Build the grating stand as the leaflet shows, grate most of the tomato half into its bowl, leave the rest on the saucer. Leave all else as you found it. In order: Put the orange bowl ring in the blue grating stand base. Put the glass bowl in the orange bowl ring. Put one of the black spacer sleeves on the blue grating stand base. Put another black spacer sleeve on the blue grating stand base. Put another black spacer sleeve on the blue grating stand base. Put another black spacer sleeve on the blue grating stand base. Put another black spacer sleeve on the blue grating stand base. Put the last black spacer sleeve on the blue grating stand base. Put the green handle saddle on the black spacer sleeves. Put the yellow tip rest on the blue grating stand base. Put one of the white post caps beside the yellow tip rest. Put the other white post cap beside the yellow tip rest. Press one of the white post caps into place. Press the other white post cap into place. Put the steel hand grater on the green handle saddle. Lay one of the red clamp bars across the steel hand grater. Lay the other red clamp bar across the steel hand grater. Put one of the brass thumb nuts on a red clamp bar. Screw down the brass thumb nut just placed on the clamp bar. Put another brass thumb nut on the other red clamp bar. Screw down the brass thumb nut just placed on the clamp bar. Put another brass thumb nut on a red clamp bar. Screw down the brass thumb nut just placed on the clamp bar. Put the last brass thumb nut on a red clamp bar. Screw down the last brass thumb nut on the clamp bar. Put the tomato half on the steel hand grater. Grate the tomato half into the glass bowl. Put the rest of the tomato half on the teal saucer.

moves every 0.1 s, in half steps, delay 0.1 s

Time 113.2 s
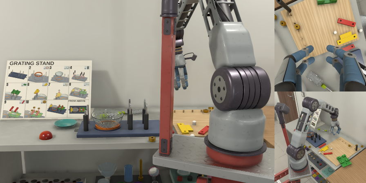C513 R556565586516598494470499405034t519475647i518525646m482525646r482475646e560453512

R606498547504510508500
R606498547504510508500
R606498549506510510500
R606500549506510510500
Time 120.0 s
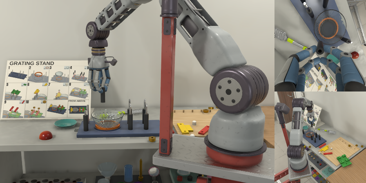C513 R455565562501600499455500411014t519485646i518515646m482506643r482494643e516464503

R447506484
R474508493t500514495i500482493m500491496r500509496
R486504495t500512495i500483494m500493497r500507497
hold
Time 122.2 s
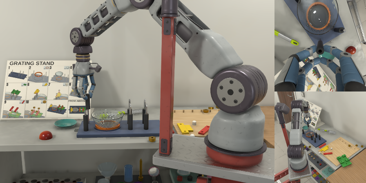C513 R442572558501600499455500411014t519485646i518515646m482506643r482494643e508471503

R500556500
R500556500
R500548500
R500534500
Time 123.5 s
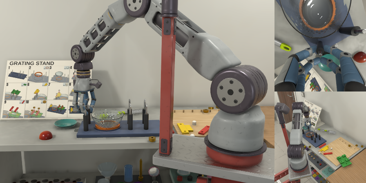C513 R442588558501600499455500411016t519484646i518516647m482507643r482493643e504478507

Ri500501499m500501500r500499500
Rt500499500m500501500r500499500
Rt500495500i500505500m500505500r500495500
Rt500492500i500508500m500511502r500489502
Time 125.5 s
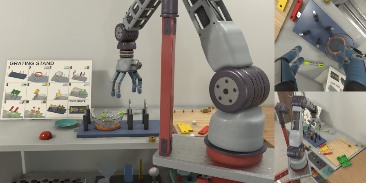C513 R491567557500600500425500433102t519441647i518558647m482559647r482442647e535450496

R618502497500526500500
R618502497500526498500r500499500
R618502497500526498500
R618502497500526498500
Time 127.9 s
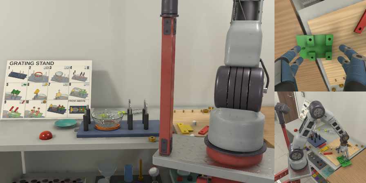C513 R613589554499600499402500521104t519440647i518560647m482559647r482440647e591449503

hold
R500502500
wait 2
R500502500
R500516500
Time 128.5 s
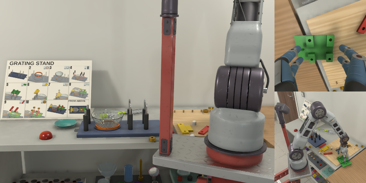C513 R613591554500600499402500521104t519440647i518560647m482559647r482440647e592451505

R500532502
R500540502
R500534502
R500522500
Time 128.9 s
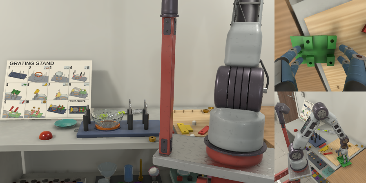C513 R613597555500600499402500521104t519440647i518560647m482559647r482440647e594453509

hold
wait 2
Rt500504500i500498500m500498500r500502500
Rt500508500i500494500m500494500r500506500
Rt500510500i500491500m500491500r500509500
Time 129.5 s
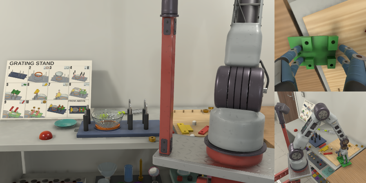C513 R613599555500600499402500521101t519441647i518559647m482559647r482441647e595455511

Rt500510500i500489500m500489500r500511500
Rt499500500i500496500m500496500r500504500
Rt500509500i500484500m500483500r500516500
Rt500520499i500468497m500468497r500531497
Rt500527497i500461494m500460494r500540494
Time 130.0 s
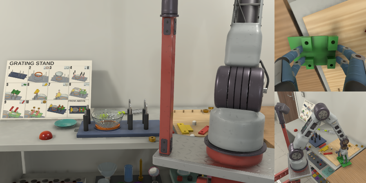C513 R613599555500600499402500521087t518448647i518551647m482551647r482449647e595455511

R500488500
R500468498m500462494
R498440500
R498410500
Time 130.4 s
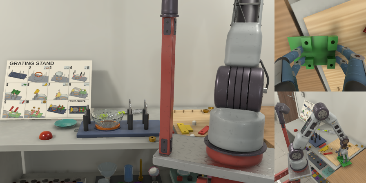C513 R613596554500600499402500521084t518450647i518549647m482549647r482450647e594453509

R484396499500498500500
R464398498500496500500
R436418497500496500500
R412438496500494500500
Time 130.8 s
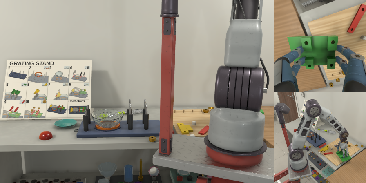C513 R610578554500600500402500520084t518450647i518549647m482549647r482450647e587445496

R396460493498494500500
R388476493498492500500
R386488493500492500500
R386494495500492502500
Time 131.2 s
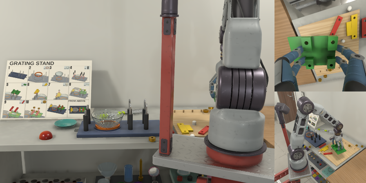C513 R590568553501600499401501516084t518450647i518549647m482549647r482450647e577440487

R386496493500492502500
R386496493500492502500
R386496493500492502500
R388498495500492502500
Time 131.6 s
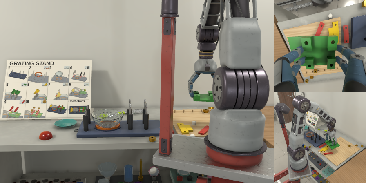C513 R567567551501600499401501510084t518450647i518549647m482549647r482450647e569439484

R386498495500492502500
R386496493500494502500
R386496493500494502500
R386496493500492500500
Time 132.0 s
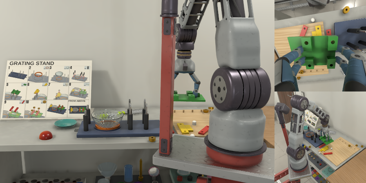C513 R544566550500600499400500505084t518450647i518549647m482549647r482450647e561439484

R386498495500492500500
R386496493500492502500
R388496495500492502500
R388496495500492502500
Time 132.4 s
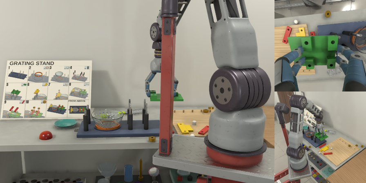C513 R521566549501600500400501500084t518450647i518549647m482549647r482450647e553441486

R404500496500494502500
R434508495500496502500
R464512496
R482508499
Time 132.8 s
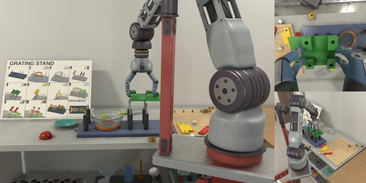C513 R502567548500600500400500495084t518450647i518549647m482549647r482450647e543444489

hold
R498500500
hold
R500498500500498500500
hold
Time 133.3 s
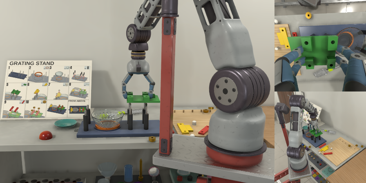C513 R500567548500600500400500495084t518450647i518549647m482549647r482450647e543444489

hold
R500506500
R500510500500500498500
R500512500
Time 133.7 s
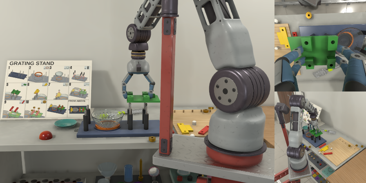C513 R500568548500600499400500495084t518450647i518549647m482549647r482450647e542445490

R498510500
R500510500
R500510500
hold
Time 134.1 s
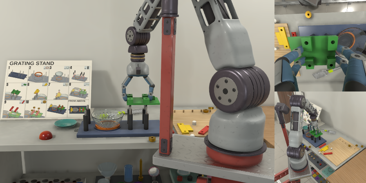C513 R500570548501600500400501495084t518450647i518549647m482549647r482450647e541445491

hold
hold
R500512500
R500526500
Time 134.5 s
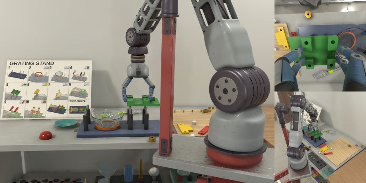C513 R500571548501600500400501495084t518450647i518549647m482549647r482450647e541446491

R500536500
R500536500
R500532500
R500524500
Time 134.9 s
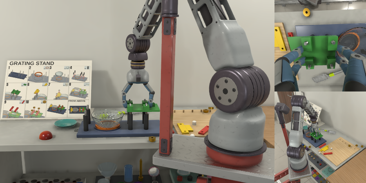C513 R500578548501600499400501495084t518450647i518549647m482549647r482450647e539448494

R500512500
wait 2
R500502500t500513500i499481499m499480499r499520499
Rt500499500i500500501m500500501r500500501
Ri500501500m500501500r500499500
hold
Rt500499500i500501500m500501500r500500499
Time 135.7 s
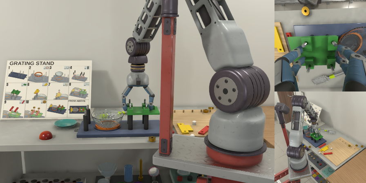C513 R500580548501600500400501495088t518448647i518551647m482552647r482448647e537449496

Rr500499500
Rt500495500i500504500m500504500r500496500
R500500500t500493500i500506500m500506500r500492500
R500490500t500495500r500492500
R500482500t500498500
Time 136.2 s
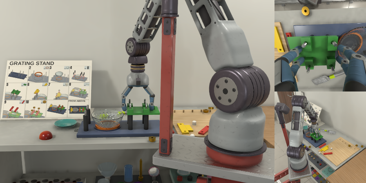C513 R500580548501600500400501495098t518442647i518556647m482556647r482442647e537449496

R500474500r500499500
R500476500t500501500r500502500
R500484500
Rr500502500
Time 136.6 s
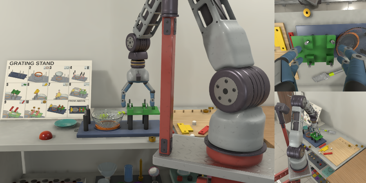C513 R500576548501600500400501495100t518442647i518558647m482558647r482441647e539447493

hold
hold
R502480500t500503500i500498500m500498500r500502500
R510460500t500506500i500495500m500495500r500506500
R538454498t500510500i500491500m500492500r500509500
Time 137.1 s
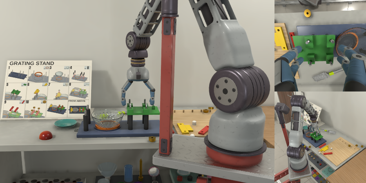C513 R500573548501600500400501495098t518443647i518557647m482557647r482442647e540447493

R572468495t500510500i500490500m500490500r500511500
R600482493i500490500m500490500r500511500
R611494491t500505500i500490500m500490500r500511500
R615500491t500504500i500490500m500490500r500505500
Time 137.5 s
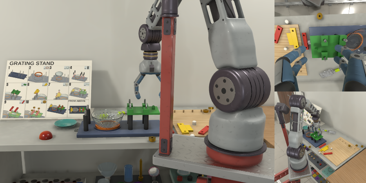C513 R515567547500600500400500495076t518454647i518546647m482547647r482454647e549442487

R615502491t500505500i500496500m500496500r500505500
R613510491t500506500i500496500m500496500r500504500
R606522493t500504499i500489498m500489498r500513498
R588546494t500501500i500499500m500499500r500501500
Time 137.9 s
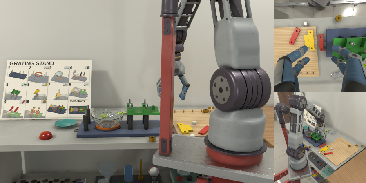C513 R538569545500600499400500495063t518460647i518539647m482540647r482461647e559439483

R566566495t500501500i500499500m500499500r500501500
R540584498i500504500m500504500r500496500
R520588497i500502500r500498500
R506576498m500501500
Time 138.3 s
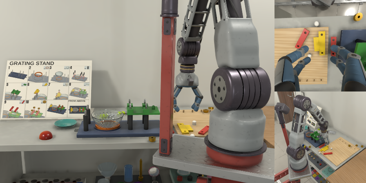C513 R550583544500600499400500495059t518461647i518537647m482537647r482463646e562441490

R502554500
R500532500
R500516500
hold
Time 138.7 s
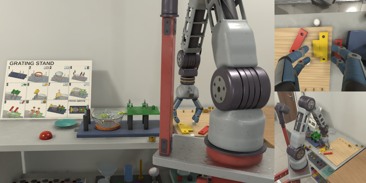C513 R551593544501600499400500495060t518462647i518538647m482538647r482462646e559446501

hold
hold
R500518500
R500534500
R500542500
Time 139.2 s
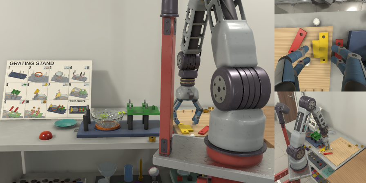C513 R551595544501600499400500495060t518462647i518538647m482538647r482462646e559447502

R500536498
R500524500
hold
hold
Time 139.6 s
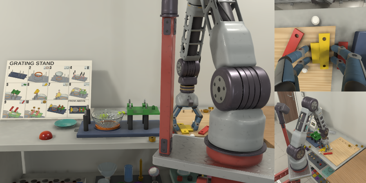C513 R551601544500600499400500494060t518462647i518538647m482538647r482462646e558451509

R500502500
hold
Rt500503500i500497500m500497500r500503500
Rt500507500i500495500m500495500r500507500
Rt500510500r500505500
Rt500505500i500495500m500495500r500505500
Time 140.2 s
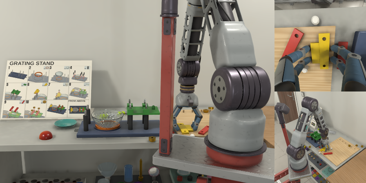C513 R551601544500600499400500495054t518466647i518536647m482536647r482465646e558451509

Rt500505500i500495500m500495500r500505500
Rt500500499i500499500m500495500
Rm500495500r500504500
Rt500504499i500495499m500495499r500504499
Rt500506500i500492499m500493499r500506499
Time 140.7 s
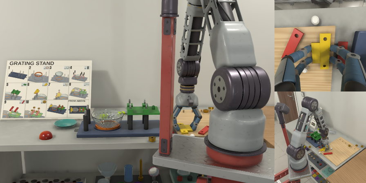C513 R551601544500600500400500495048t518470646i518534646m482534647r482469646e558451509

Rr500507499
R500492500t500505499
R500472500m500493499
R500442500
R500414500
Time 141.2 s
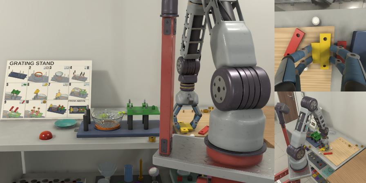C513 R551597544500600499400500495047t518471646i518534647m482533647r482470647e558450507

R492398502
R476394501
R452406502
R426426501
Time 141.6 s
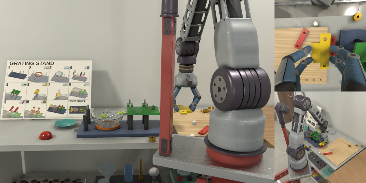C513 R548577544501600500400501495047t518470646i518534647m482533647r482470647e561441490

R406450502
R396468501
R392484501
R388492501
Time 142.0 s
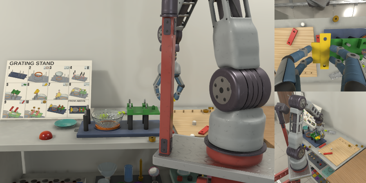C513 R529568544501600500400501495047t518470646i518534647m482533647r482470647e557439483

R388496501
R388496501
R390498501
R390498501
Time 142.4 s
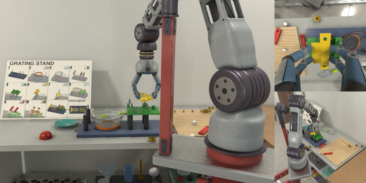C513 R506567544501600500400501495047t518470646i518534647m482533647r482470647e547442486

R390496503
R388496503
R388498501
R388498501
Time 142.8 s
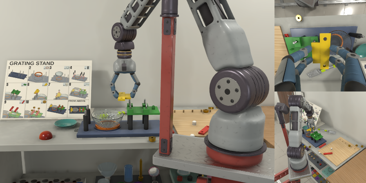C513 R484566545502600500400501495047t518470646i518534647m482533647r482470647e536447489

R396498501
R432498501500500502500
hold
hold
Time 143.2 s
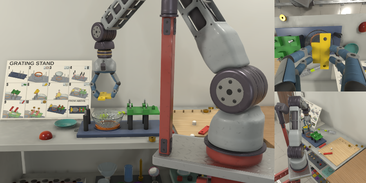C513 R466566545501600500400501495047t518470646i518534647m482533647r482470647e525453492

hold
hold
B500499501
B502495510
B506488528
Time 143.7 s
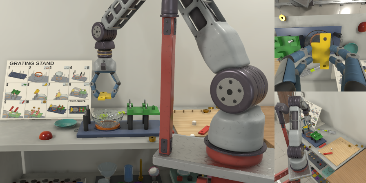C513 R467566545501600500400501495047t518470646i518534647m482533647r482470647e525452492

B510480547
B512473560
B512470564
B511471559
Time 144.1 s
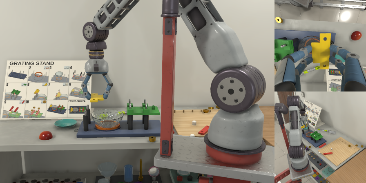C513 R456566534501600500402501481047t518470646i518534647m482533647r482470647e520452488

B507477547
B503486529
hold
hold
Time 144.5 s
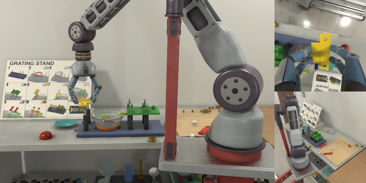C513 R448566522501600500405501470047t518470646i518534647m482533647r482470647e518452485

hold
hold
hold
R501492512500504500500
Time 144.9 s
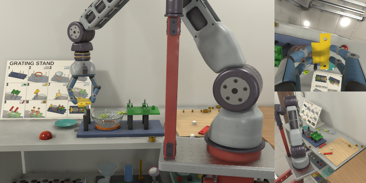C513 R448566522501600500405501470047t518470646i518534647m482533647r482470647e518452485

R503490528500508500500
R503506554500514500500
R505528574500520500500
R506542586500524500500
